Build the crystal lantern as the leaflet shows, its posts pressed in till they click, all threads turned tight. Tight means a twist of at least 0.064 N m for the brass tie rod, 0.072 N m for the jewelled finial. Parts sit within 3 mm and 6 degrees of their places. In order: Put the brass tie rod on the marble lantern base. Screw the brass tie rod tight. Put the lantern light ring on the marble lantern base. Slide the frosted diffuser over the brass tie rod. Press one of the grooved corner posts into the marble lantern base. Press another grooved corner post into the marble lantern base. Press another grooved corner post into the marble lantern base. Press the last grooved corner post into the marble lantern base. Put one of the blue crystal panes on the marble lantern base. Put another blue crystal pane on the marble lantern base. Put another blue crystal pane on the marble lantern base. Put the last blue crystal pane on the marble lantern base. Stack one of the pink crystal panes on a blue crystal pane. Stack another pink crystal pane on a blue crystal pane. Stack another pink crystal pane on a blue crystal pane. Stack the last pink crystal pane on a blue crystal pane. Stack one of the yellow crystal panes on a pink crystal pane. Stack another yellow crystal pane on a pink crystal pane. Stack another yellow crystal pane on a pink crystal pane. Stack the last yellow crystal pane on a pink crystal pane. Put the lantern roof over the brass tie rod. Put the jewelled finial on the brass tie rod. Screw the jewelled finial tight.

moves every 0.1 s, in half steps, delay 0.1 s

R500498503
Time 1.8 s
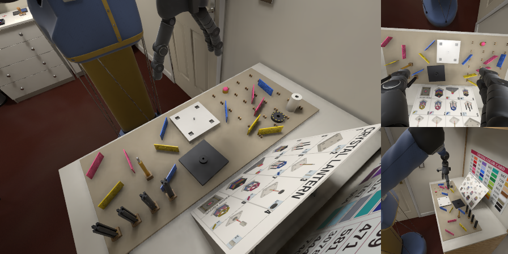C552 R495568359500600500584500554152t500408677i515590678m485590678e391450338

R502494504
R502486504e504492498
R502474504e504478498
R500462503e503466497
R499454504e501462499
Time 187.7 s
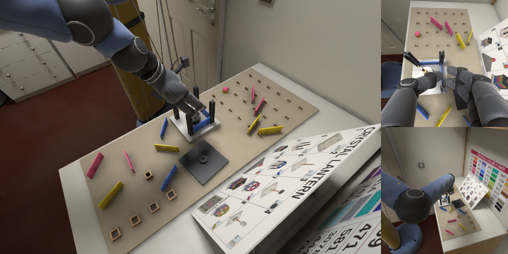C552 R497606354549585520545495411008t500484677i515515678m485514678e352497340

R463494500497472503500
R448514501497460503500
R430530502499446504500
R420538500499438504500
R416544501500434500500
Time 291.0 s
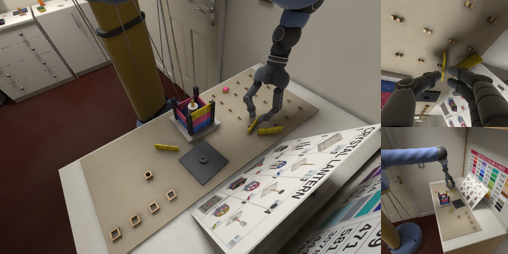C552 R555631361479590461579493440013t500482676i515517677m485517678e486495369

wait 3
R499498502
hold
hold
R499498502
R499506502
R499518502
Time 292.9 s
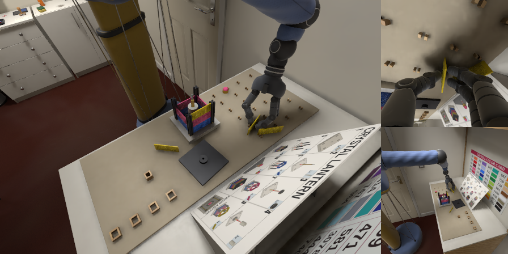C552 R555640361479589461579493440011t500482677i515515677m485515678e487502371

R499498502t500499500i500496501m500495500
Ri500496500m500495500
Ri500494500m500495500
Rt500504499i500497499m500498499
Rt500511496i500493497m500494497
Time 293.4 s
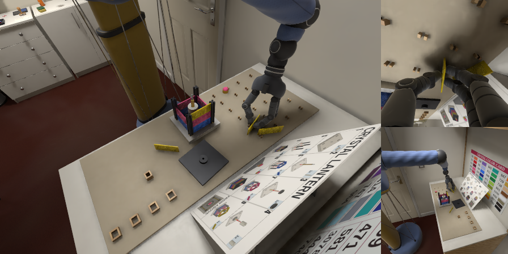C552 R555640360479590461579492440006t500481677i515511679m485508678e487502371

Rt500513495i500492496m500493496
Rt500513495i500492497m500493497
Rt500515494i500493497m500492497
Rt500517493i500492496m500491496
Rt500519491i500490495m500489495
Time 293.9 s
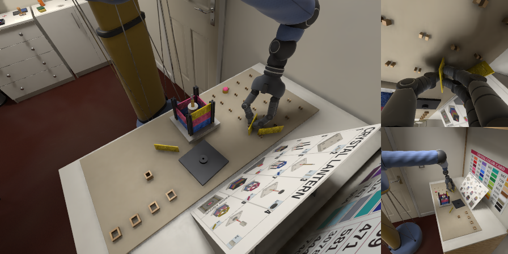C552 R554640361478590461579493439000t500484676i515506676m485506677e487502371

Rt500521490i500489495m500488494
Rt500523488i500488494m500486493
Rt500521490i500490495m500488494
Rt500515493i500494497m500492496
Rt500511495i500497499m500495498
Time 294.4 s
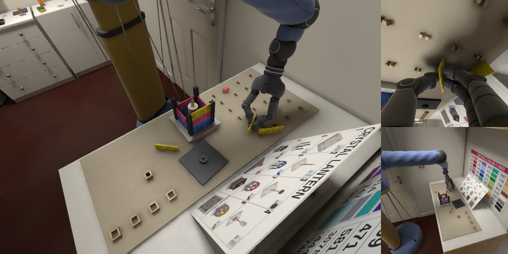C552 R554640361478590461579493439000t500484676i515505676m485505676e487503371

Rt500509497i500499500m500497499
Rt500507497i500501500m500499499
Rt500506498i500501500m500499500
Rt500505498i500501500m500501500
Rt500504498
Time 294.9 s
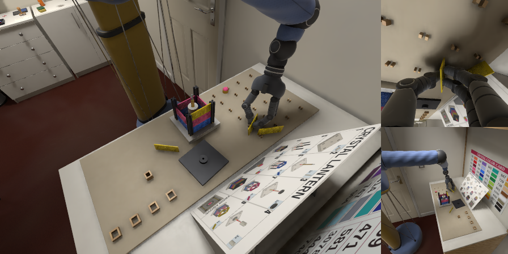C552 R554640361478589461579493439001t500483677i515508677m485507677e487502371

Rt500503499
hold
Ri500502500m500502500
Rt500502500i500504501m500504501
Ri500506501m500506501
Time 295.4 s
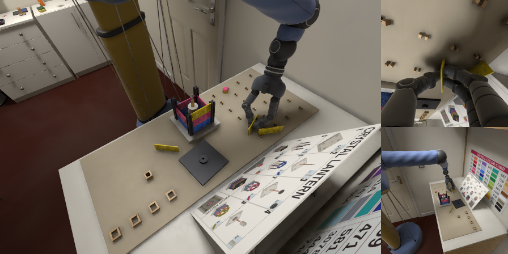C552 R554640361478589461579493440003t500483677i515509677m485508677e487502371

Rm500505501
R499496502499496497500
R499494504499490497500t500503499
R497494503500486500500
R499494504500486500500e497488497
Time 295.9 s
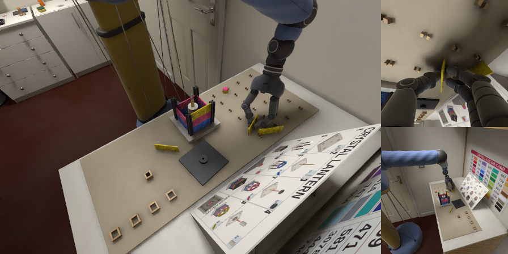C552 R554640361481590460582492443009t500483677i515514678m485514678e486502370

R500494504500488500500t500504499
R501494503500490500500
Rt500505498
Rt500505498
R499498502
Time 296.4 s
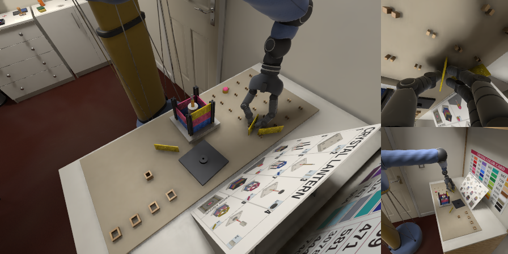C552 R554639361484590459586493450008t500483677i515514678m485514678e485499369

Rt500505498
hold
hold
R504498501498504499500
R505498504498510499500t500501500
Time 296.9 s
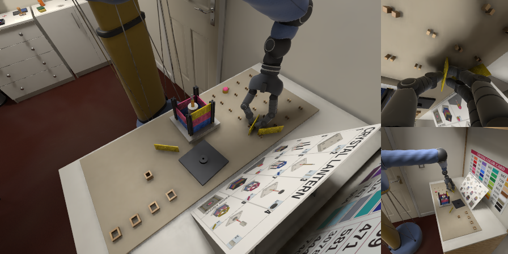C552 R554639361484590459586492450004t500487676i515514678m485514678e485499368

Rt500497501
hold
hold
Rt500503500i500496500m500496500
Ri500495500m500495500
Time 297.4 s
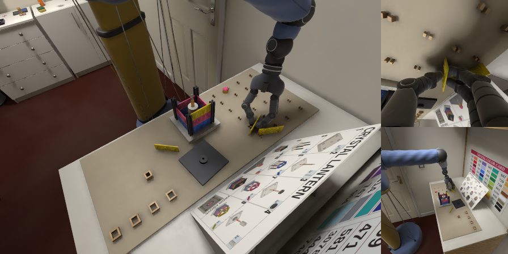C552 R555639361482590459584492446006t500485676i515514678m485514678e486500369

Rt500504500m500495500
Rt500499500i500495500m500495500
Rt500507496i500494497m500494497
Rt500516492i500488494m500488494
Rt500524488i500484492m500484492
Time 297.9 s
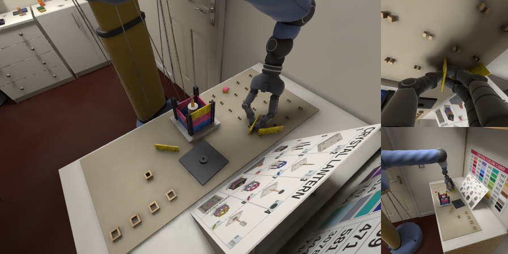C552 R555639361482590459584492446000t500487676i515509678m485509678e486500370

hold
Rm500484492
hold
Ri500484492
R499494502
R499488502
R499478502
R499464504
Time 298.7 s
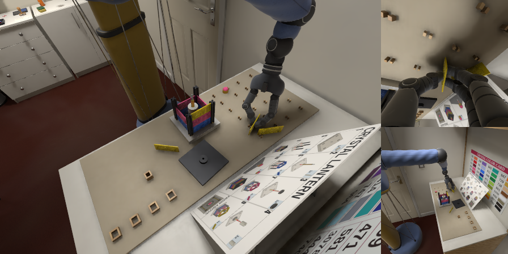C552 R555638361482589459584492446000t500489675i515509677m485509678e486499369

R496454505500498500500
R484448509502490501500
R464444514504478500500
R441442519507462499500e432440443
R419438524507448499500
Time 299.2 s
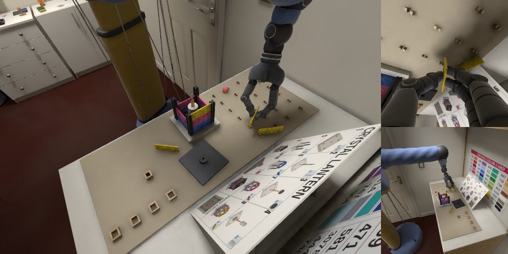C552 R551628362486590459588492453000t500489675i515509677m485509678e480491364

R408440530504440500500
R400440533503436499500
R402442534499436497500e379448441
R402442534496436499500e378450449
R405444533492438499500e376462455
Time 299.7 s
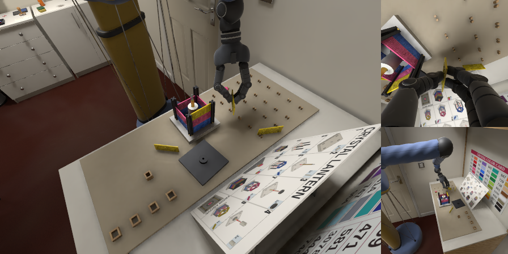C552 R529612369510591460599491505000t500489675i515509677m485509678e452474347

R410448531490442498500
R421458526490450498500e366514459
R435474523490458498500e378534466
R453496516492470499500e410538477
R472510510494480500500e441534485
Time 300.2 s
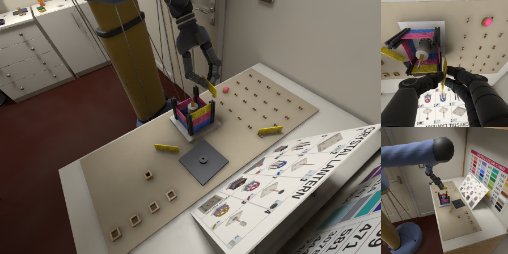C552 R507601377531587462585492552000t500489675i515509677m485509678e421471337

R488518508e461536491
R498516506e473534493
R500512504e477536493
R499504504e474532494
R497500503
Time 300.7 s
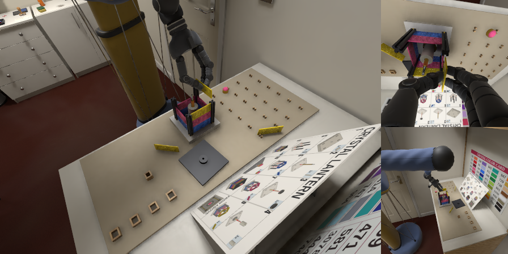C552 R504605378534586463580494560000t500489675i515509677m485509678e413478335

hold
hold
hold
R500498504498500499500
hold
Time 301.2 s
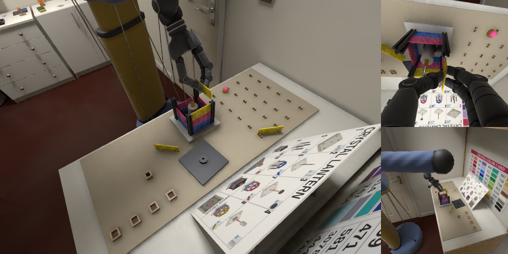C552 R503605378534586463580494560000t500489675i515509677m485509678e412481335

hold
hold
R501498503501500498500
R502500501
R502504501499500497500
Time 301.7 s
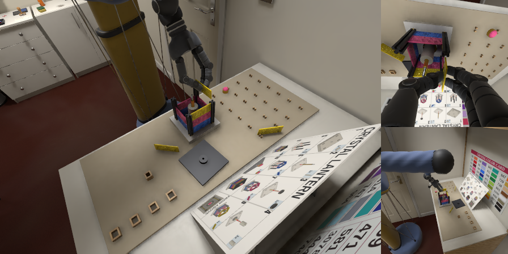C552 R504606378535586462580493560000t500489675i515509677m485509678e412481335

R501504503
R500504504
R500502506
R497502507
R496500509
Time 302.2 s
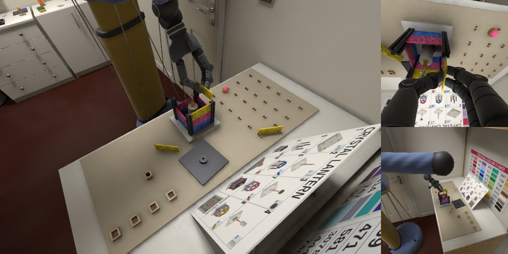C552 R504607377536585462580493560000t500489675i515509677m485509678e411483335

R497498507503500503500
R500498504507500505500
R503500499509500506500
R503502499507500505500
R502502501
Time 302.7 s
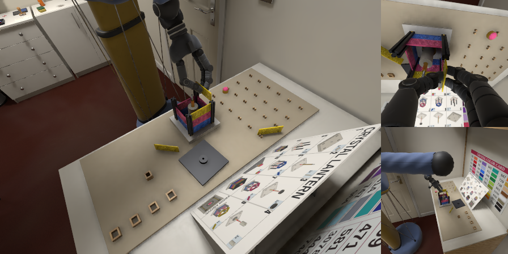C552 R504608378534588465580493559000t500489675i515509677m485509677e410483335

R501500503502500501500
hold
R499498502
hold
hold
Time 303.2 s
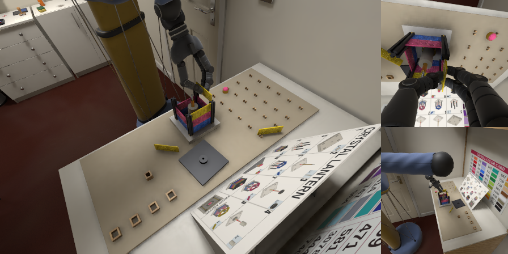C552 R504609377533589467580492559000t500489675i515509677m485509677e409483334

R501510503
R501522503
R501530503
R499530502e493520501
R499524502
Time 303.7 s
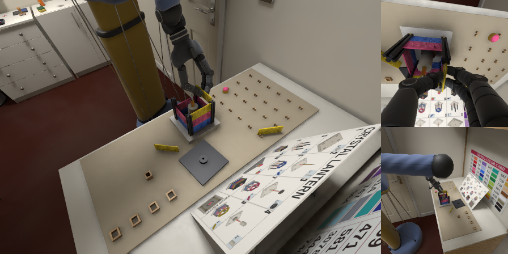C552 R504613377532589467580492559000t500489675i515509677m485509678e410486334

R501514503
R501506503
hold
hold
R501498503
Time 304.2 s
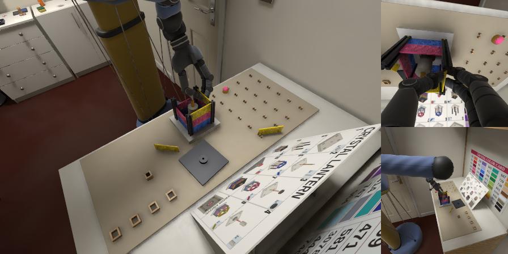C552 R504617377533589467580492559000t500489675i515509677m485509677e410488335

R503498503t500516492i500488495m500487494
Rt500506497i500496498m500496498
Rt500499500i500501500m500501500
Rt500498500i500502500m500502500
Rt500498500i500502500m500502500
hold
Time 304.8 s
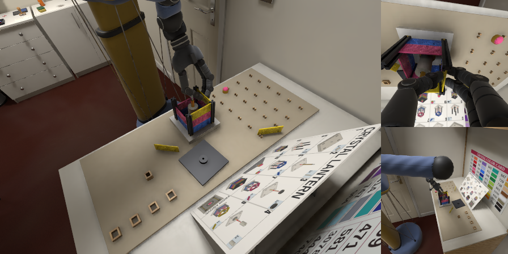C552 R504617377533589467580492559001t500487676i515511677m485510678e410488335

R500496504
hold
hold
hold
hold
R500484504
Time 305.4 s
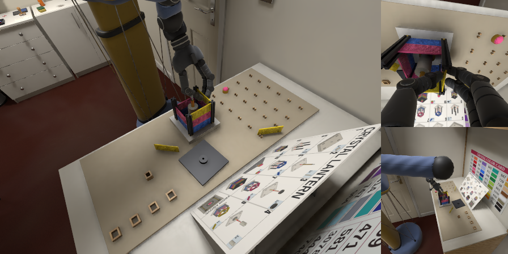C552 R504617377533589467580492559004t500486676i515512677m485512678e410488335

R500470504
R500454504
R503446503500498500500t500498499i500503500m500503500e486464499
R514454497501492503500t500498500m500504500e486468497
R529470488500486504500t500497500i500504500m500504500
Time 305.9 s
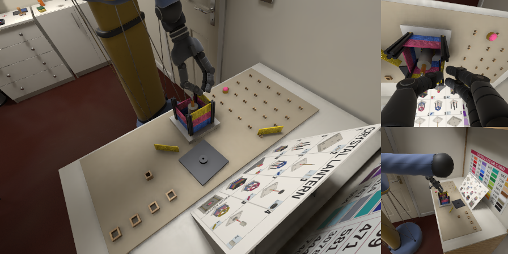C552 R504609378533589468580492560004t500485675i515512677m485512678e409483334

R553494476501474507500t500498501m500503500
R574512467503460508500t500498501
R590524458504450506500i500501501e490514498
R598530455505446504500i500501501e504518500
R600534454504446501500
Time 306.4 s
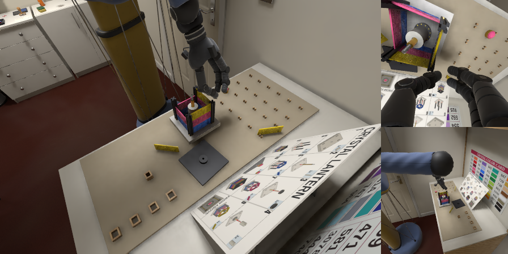C552 R520609370535591479561495579012t500482676i515516677m485516678e408482334

R600536454503444499500e531524504
R600534454502444494500e541518506
R598534455502444494500
R591536457501448492500
R582536462501454492500
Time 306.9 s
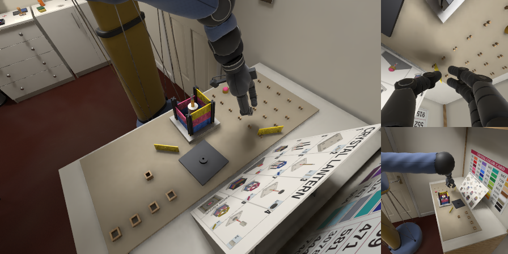C552 R546619358539592501515493599012t500482676i515517678m485517678e420486336

R564536470499464491500e555530513
R547532480499474491500
R525528491500486494500
R510520496499494497500
R504514501
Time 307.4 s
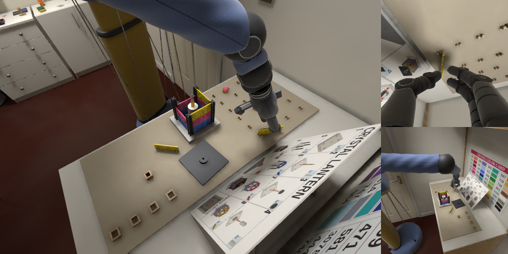C552 R562628350542590514485492599012t500482676i515517678m485517678e432492339

R501506503
hold
hold
hold
R501508503
